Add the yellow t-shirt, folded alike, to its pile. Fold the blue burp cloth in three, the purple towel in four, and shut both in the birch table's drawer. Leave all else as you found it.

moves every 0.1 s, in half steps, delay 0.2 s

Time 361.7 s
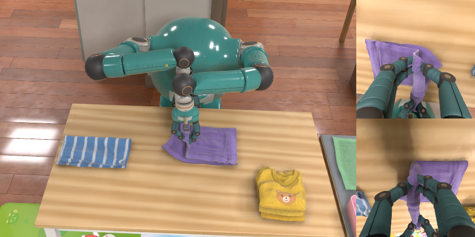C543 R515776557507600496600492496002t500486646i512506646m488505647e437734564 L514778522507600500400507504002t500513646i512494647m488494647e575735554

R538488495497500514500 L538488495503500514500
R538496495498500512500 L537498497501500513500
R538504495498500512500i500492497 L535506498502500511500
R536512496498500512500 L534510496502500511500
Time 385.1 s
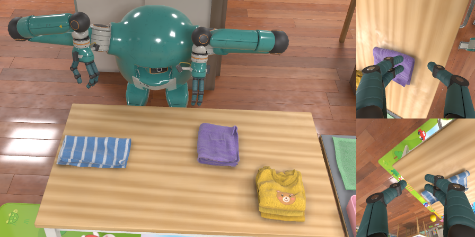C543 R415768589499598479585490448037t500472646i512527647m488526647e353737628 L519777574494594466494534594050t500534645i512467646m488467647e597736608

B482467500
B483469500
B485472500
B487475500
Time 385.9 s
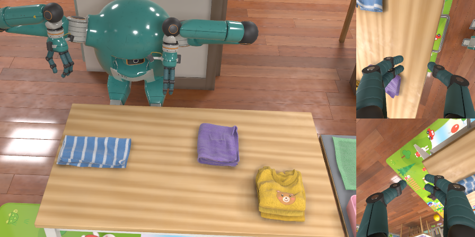C543 R389768604499598479584490447037t500472646i512527647m488526647e326737644 L494777589494594466494534594050t500534645i512467646m488467647e570736624

B496494500
hold
hold
hold
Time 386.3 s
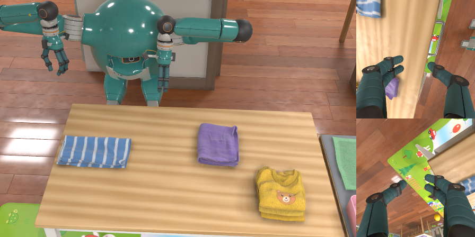C543 R385768607499598479584490448037t500472646i512527647m488526647e321737647 L490776591494594466494534594050t500534645i512467646m488467647e565736627

hold
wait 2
R500502500 L500502500
Re499494504 Le501494503
Re498488506 Le501488503
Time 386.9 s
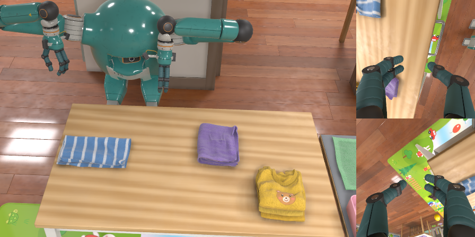C543 R385768607499598479584490447037t500472646i512527647m488526647e322737647 L490777591493594466494534594050t500534645i512467646m488467647e566736627

Re497484507 Le501484503
R500502500e496482509 Le503484503
Re496480509 L501502498e503482503
Re496476509 Le502478505
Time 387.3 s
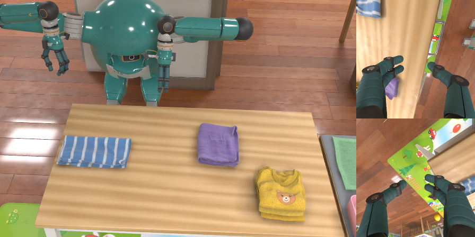C543 R385768607499598479584490447037t500472646i512527647m488526647e321735648 L490777591493594466494534594050t500534645i512467646m488467647e566733627

Re496474509 L500502500e502476505
Re496472511 Le501474503
R500502500e496470511 Le501472503
Re496470509 Le501472503
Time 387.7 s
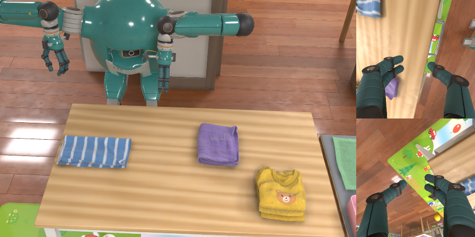C543 R385769607499598479584490447037t500472646i512527647m488526647e321730650 L490777591494594466494534594050t500534645i512467646m488467647e566729628

Re497470507 Le500472500
Re497468507 Le500470500
Re497466507 Le500470500
R499500502e498466506 Le498470499
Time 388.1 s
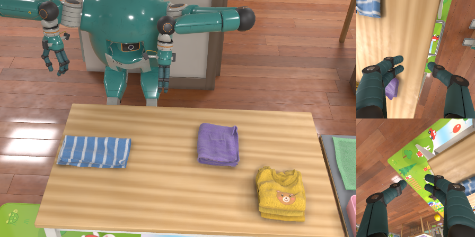C543 R385769607499598479584490447037t500472646i512527647m488526647e320723652 L490777591494594466494534594050t500534645i512467646m488467647e566722628

Re498466506 Le498470499
Re500466504 Le498470499
Re501468503 Le497472497
Re499466502 Le497472497
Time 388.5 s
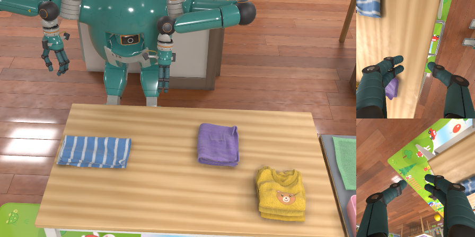C543 R385769607499598479584490447037t500472646i512527647m488526647e319715653 L490777591494594466494534594050t500534645i512467646m488467647e566716628

Re501462503 L499500497e495468496
R501500503e502462501 Le494468498
Re503464499 L500500500e494470498
Re503468499 Le496472499
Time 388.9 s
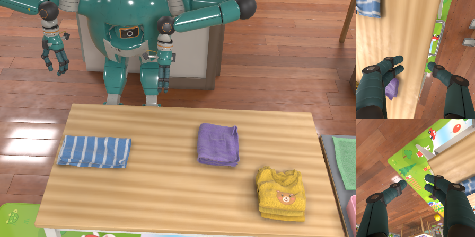C543 R385769607499598479584490447037t500472646i512527647m488526647e320708653 L490777591494594466494534594050t500534645i512467646m488467647e565709628

Re502474501 Le496478500
R500500500e502480501 L500500500e496482500
R500496500e502482501 L500496500e497484501
Re502484501 Le497486501
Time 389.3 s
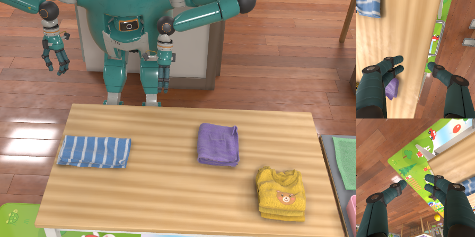C543 R385769607499598479584490447037t500472646i512527647m488526647e320701653 L490777591493594466494534594050t500534645i512467646m488467647e564703627

R500498500e500490500 L500498500e498492499
Re500492500
hold
hold
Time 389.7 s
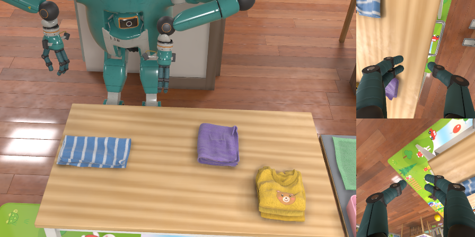C543 R385769607499598479584490447037t500472646i512527647m488526647e321698653 L490777591494594466494533594050t500534645i512467646m488467647e563701627

hold
hold
L496500505505488504500t500495500i500505500m500505500
L492502510511474506500
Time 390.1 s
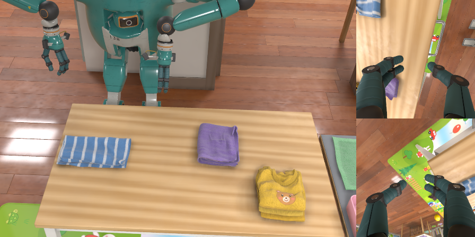C543 R385769607499598479584490447037t500472646i512527647m488526647e321697653 L490777591493594466494534594050t500534645i512467646m488467647e563700627

L491504512514468508500t500499500i500501500m500501500
L490504509514470508500t500496499i500503499m500503499
L492506510512470507500t500499500i500501500m500501500
R500500500 L491508512511468506500t500496500i500503500m500504500
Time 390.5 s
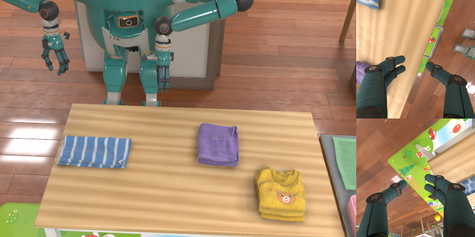C543 R385768607499598479584490447037t500472646i512527647m488526647e321697653 L489778593495596473475525594043t500531645i512470647m488470647e562701626

L491508512511468506500t500493499i500505499m500506499
L491510512509468505500t500501500i500501500m500500501
L491510512507468505500m500498500
L492510510507468505500t500504501i500498501
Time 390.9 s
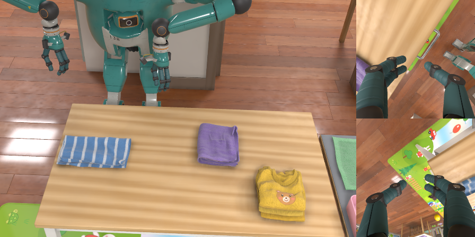C543 R385769607499598479584490447037t500472646i512527647m488526647e321697653 L487779596496598480452516587034t500525645i512474646m488475646e559702623

L492510510506468507500e492502493
L491512512504468506500e494502493
L491514514502470505500e488504491
L489514513500468504500e491506490
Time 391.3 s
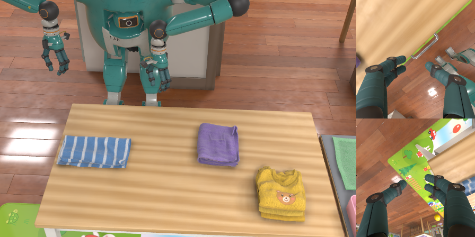C543 R385769607499598479584490447037t500472646i512527647m488526647e321697653 L485782599497599484432509573040t500529645i512472647m488472646e557703621

L491520514502468505500e491512490
L491520514502468507500
L489522513502466507500
L489522513502466507500
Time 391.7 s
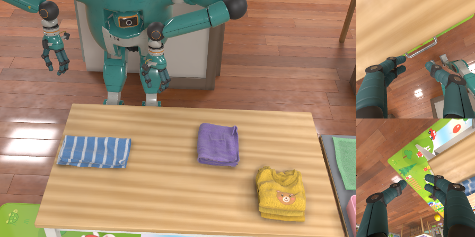C543 R385768607499598479584490447037t500472646i512527647m488526647e321697653 L483786601497599485416506554040t500529646i512472647m488472646e555705619

L489524513502466507500
L491524512502468507500
L493526512502468507500
L494524511502468507500
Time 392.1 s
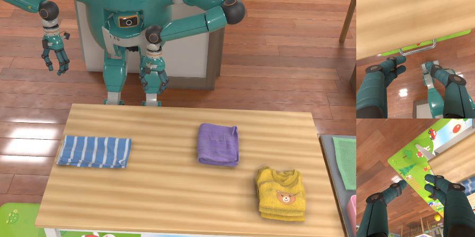C543 R385769607499598479584490447037t500472646i512527647m488526647e321697653 L480791604496599485405500531040t500529646i512472647m488472646e554709617

L495524509502468507500
L498524506502468507500
L499524504500468506500e499516497
L499524504499468508500e498516499
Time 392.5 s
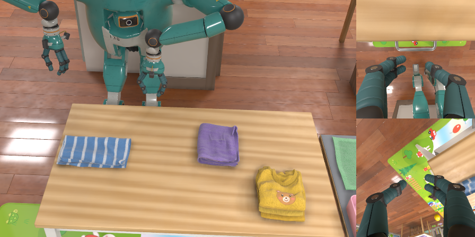C543 R385768607499598479584490447037t500472646i512527647m488526647e321697653 L479797607494599486400495506040t500529646i512472647m488472646e553714616

L500524504498468510500
L501526503498466512500
L501526503497466514500
L501526503495468513500
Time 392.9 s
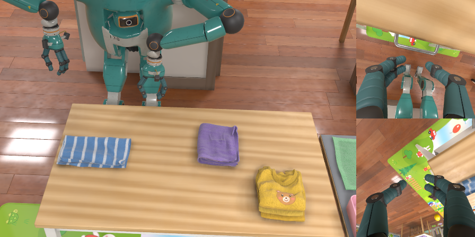C543 R385768607499598479584490447037t500472646i512527647m488526647e321697653 L479802607492598483402489482040t500529646i512472647m488472646e554718616

L500526504494470515500
L500524504494470517500
L501522503492472516500
L501520503492474516500
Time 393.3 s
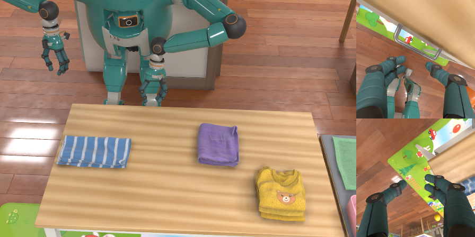C543 R385768607499598479584490447037t500472646i512527647m488526647e321697653 L479808608486596478412477459040t500529646i512472647m488472646e557726618

L501518503493478519500e520524520
L502516501491480518500
L502512501492482516500
L504510501489484517500
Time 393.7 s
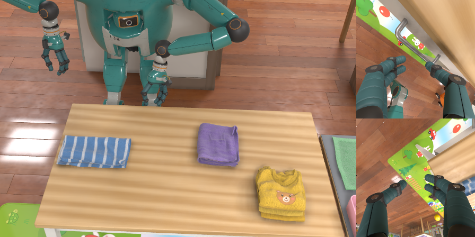C543 R385769607499598479584490447037t500472646i512527647m488526647e321697653 L479812608478593469425464445040t500529646i512472647m488472646e561732623

L504510501489486519500
L504510501489488519500
L504508501491490514500e522530534
L502504501492494510500e519534535
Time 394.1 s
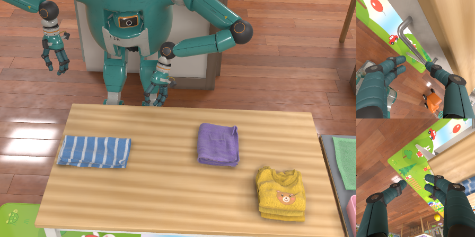C543 R385768607499598479584490447037t500472646i512527647m488526647e321697653 L479814608471586459437450440040t500529646i512472647m488472646e566738629

L496504500493498508500e519550546
L493504502495498509500e519580569
L502504501495496509500e519596597
L502504501492496510500e510610617
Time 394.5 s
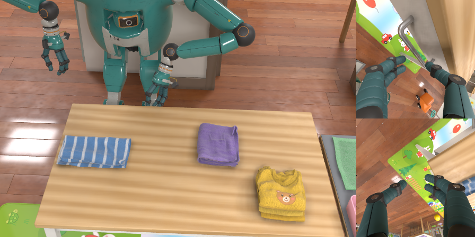C543 R385768607499598479584490447037t500472646i512527647m488526647e321697653 L479815608466581453444442441040t500529646i512472647m488472646e571746637

L504502500490496509500e491618638
L508504501492494510500e470616647
L511504500492494510500e452602644
L511506498487494512500e434588648
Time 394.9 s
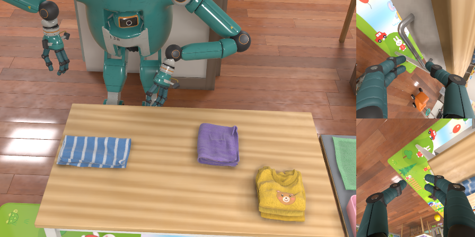C543 R385768607499598479584490447037t500472646i512527647m488526647e321697653 L479816608462576448450436442040t500529646i512472647m488472646e572769661

L514508497481492516500e432564646
L514508497478492518500e451530620
L511506498478494519500e470508591
L507502498481496516500e481500561
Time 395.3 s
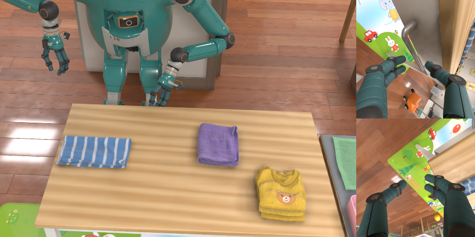C543 R385768607499598479584490447037t500472646i512527647m488526647e321697653 L482817608457566439461425447040t500529646i512472647m488472646e560788693

hold
hold
L500500500
hold
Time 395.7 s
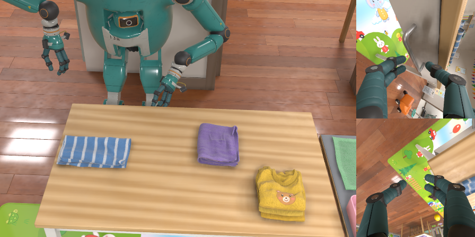C543 R385768607499598479584490447037t500472646i512527647m488526647e321697653 L483817607453555431469417455040t500529646i512472647m488472646e556789706

L496506494e489508502
L489514485e470520500
L484518479e461526496
L485518477e459526495
L487518478e461524496
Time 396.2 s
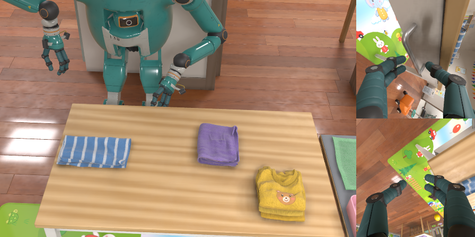C543 R385768607499598479584490447037t500472646i512527647m488526647e321697653 L482819605453555431469417455040t500529646i512472647m488472646e553791706

L486518480e466520494
L489514485e472514494
L491508490e477510498
L496506494e485508501
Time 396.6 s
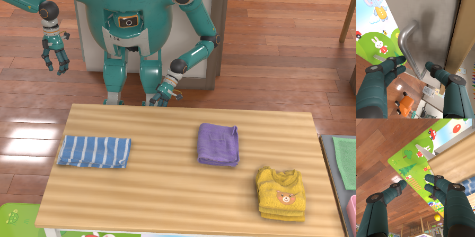C543 R385768607499598479584490447037t500472646i512527647m488526647e321697653 L479823600453555431469416455040t500529646i512472647m488472646e544796705

Le493504502
hold
hold
hold
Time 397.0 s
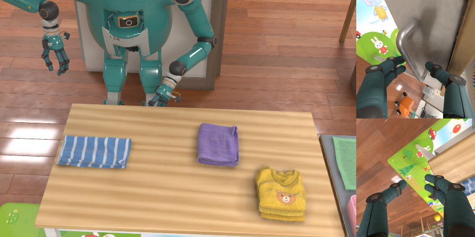C543 R385768607499598479584490447037t500472646i512527647m488526647e321697653 L478824599453555431469417455040t500529646i512472647m488472646e541798705

Lt500495500i500505500m500505500
hold
Lt500495500i500505500
Lt500495500i500505500m500505500
Lt500495500i500505500m500505500
Lt500495500i500505500
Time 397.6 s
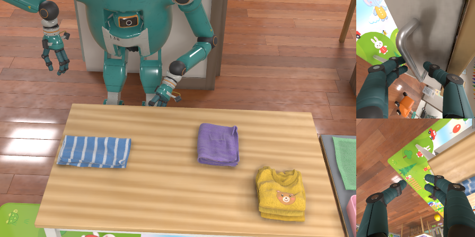C543 R385768607499598479584490447037t500472646i512527647m488526647e321697653 L478824599453555431469417455031t500524646i512477647m488476646e541798705

Lt500495500i500505500m500505500
Lt500495500i500505500m500505500
Lt500495500i500505500
Lt500495500i500505500m500505500
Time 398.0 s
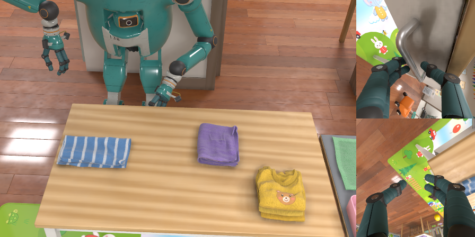C543 R385768607499598479584490447037t500472646i512527647m488526647e321697653 L478824599453555431469417455019t500518646i512482647m488481646e541798705

Lt500495500i500505500m500505500
Lt500495500i500505500
Lt500495500i500505500m500505500
Lt500495500i500505500m500505500
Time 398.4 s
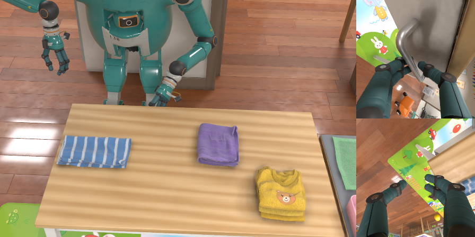C543 R385768607499598479584490447037t500472646i512527647m488526647e321697653 L478824599453555431469417455008t500512646i512488647m488487646e541798705

Lt500495500i500505500m500505500
Lt500499500i500501500m500501500
Lt500490495i500507496m500508496
Lt500482490i500513493m500514493
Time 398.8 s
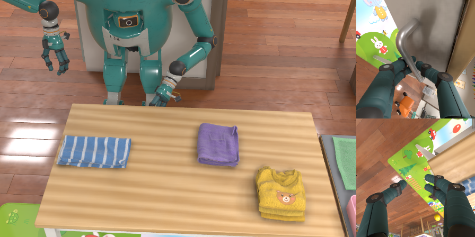C543 R385768607499598479584490447037t500472646i512527647m488526647e321697653 L478824599453555431469417455000t500508646i512493647m488490647e541798705

Lt500477485i500517490m500519490
Lt500476484i500517491m500521489
Lt500475482i500517490m500523487
Lt500475482i500519489m500523487
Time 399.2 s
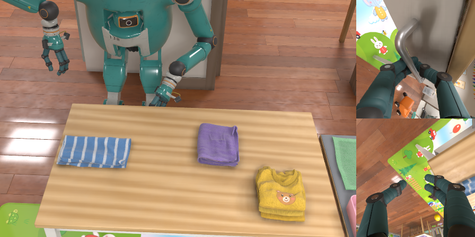C543 R385769607499598479584490447037t500472646i512527647m488526647e321697653 L478824599453555431469417455000t500504644i512498644m488492646e541798704

Lt500475483i500519489m500523487
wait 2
L501496509
L501496513i500519489
L503496516t500477484
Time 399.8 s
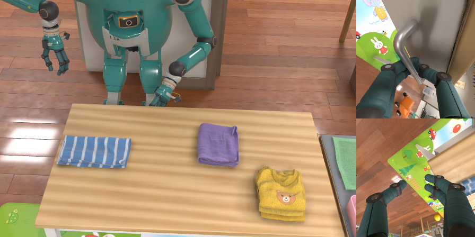C543 R385768607499598479584490447037t500472646i512527647m488526647e321697653 L478824598453555431469417455000t500502642i512499643m488495645e540798704

L503496516499502502500
L502496518e499496519
L501496520t500477485e489498524
L501496520e486498525
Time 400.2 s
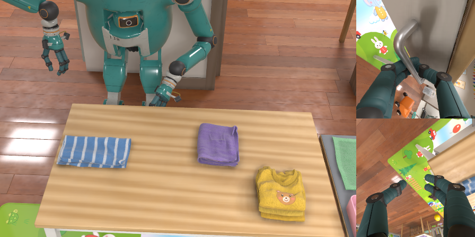C543 R385769607499598479584490447037t500472646i512527647m488526647e321697653 L478824600453555431469416455000t500502642i512499643m488495645e541797705

L501496520e489498524
L503496516i500519488
Li500520488m500522487
hold
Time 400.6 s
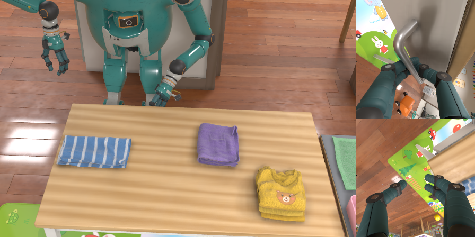C543 R385769607499598479584490447037t500472646i512527647m488526647e321697653 L478824603453555431469416455000t500502642i512499643m488495645e538798710

hold
L501496515
L501496526e488494532
L503496537e479492545
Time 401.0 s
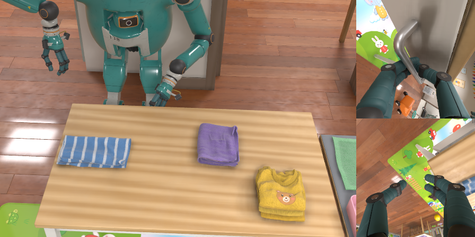C543 R385768607499598479584490447037t500472646i512527647m488526647e321697653 L478824603453555431469416455000t500502643i512500643m488495645e538797710

L503496544e484488549
L502496546e485484552
L503496548t500477485e479480556
L503496548i500520487e474478558
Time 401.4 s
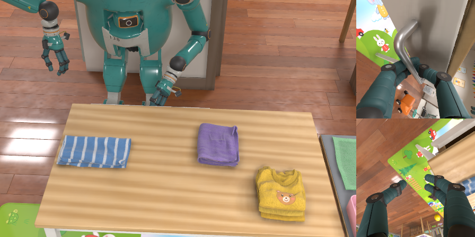C543 R385769607499598479584490447037t500472646i512527647m488526647e321697653 L478824610453555431469416455000t500502643i512500643m488495645e534796718

L503496548e475478555
L503496548e487474553
L503496550e487470551
L503496550m500522487e485468552
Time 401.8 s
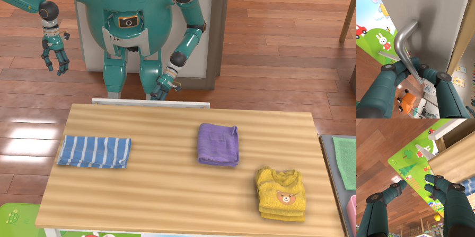C543 R385769607499598479584490447037t500472646i512527647m488526647e321697653 L479824619453555431469416455000t500502643i512500643m488495645e529793729

L503496548e491468548
L503496548i500521487e491466546
L503498548t500477486e487464546
L503498548
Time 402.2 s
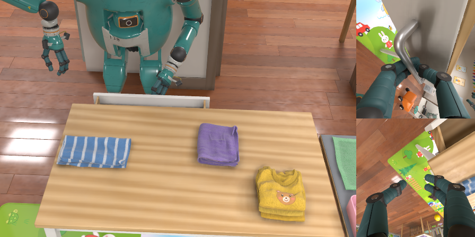C543 R385769607499598479584490447037t500472646i512527647m488526647e321697653 L479824628453555431469416455000t500502643i512500643m488495645e526787739

L502498546
L503496544
L502496539t500477485m500523487
L502498535i500521486
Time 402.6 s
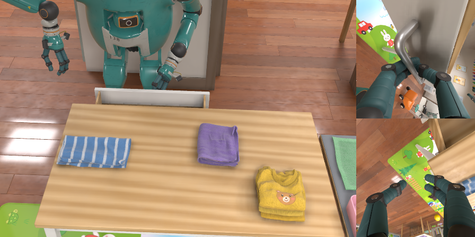C543 R385768607499598479584490447037t500472646i512527647m488526647e321697653 L479824636453555431469416455000t500502643i512500643m488495645e524780747

L501498530i500522486m500523486
L503498527
L502498524
hold
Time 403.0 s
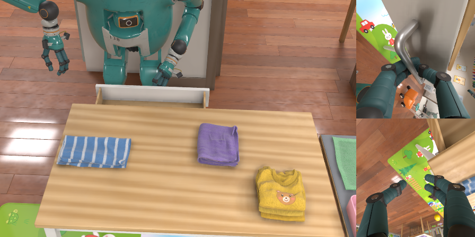C543 R385768607499598479584490447037t500472646i512527647m488526647e321697653 L480824642453555431469416455000t500502643i512500643m488496645e526774752

hold
hold
L502496518
L501496526e500476517
